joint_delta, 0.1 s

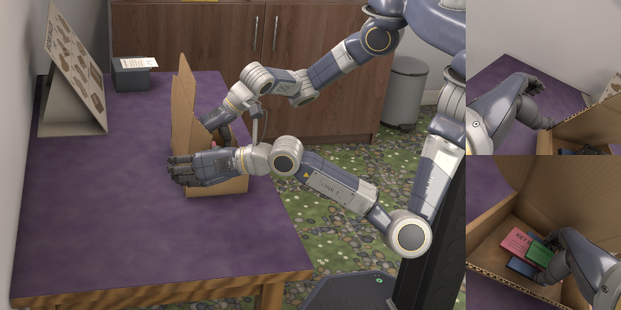R joints 36 45 -67 97 20 -82 39, 544 -137 37, 1 1 -100, 100 0 1, 63, tips 14 7 124, 21 85 125, 4 85 125, -13 86 122, -27 85 110. L joints 30 37 -50 90 31 -42 73, 637 50 149, 36 -83 -42, -92 -40 0, 65, tips 13 -7 124, 21 -88 125, 4 -87 125, -13 -88 122, -27 -88 109. Torso joints 498. Base. Camera 860 1229 876, -23 -83 -51, -97 23 7

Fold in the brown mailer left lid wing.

R505485487491487516500499t500502500i500501500m500501500r500500500l499503499 L483511495508523485494502t503502500i500500500m500500500r500501500 T499 B500500500
